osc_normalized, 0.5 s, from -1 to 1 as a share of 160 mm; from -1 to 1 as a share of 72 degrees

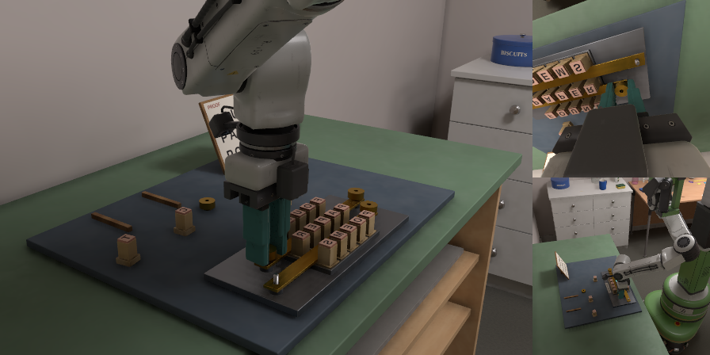R 621 165 55, 1 0 -100, 21 98 0, 24. Base. Camera 335 718 385, 43 -83 -36, -89 -46 0

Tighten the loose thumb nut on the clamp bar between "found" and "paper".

[0.001, 0.003, 0.001, 0.000, 0.000, 0.083, 0.17, 0.000, 0.000, 0.000]
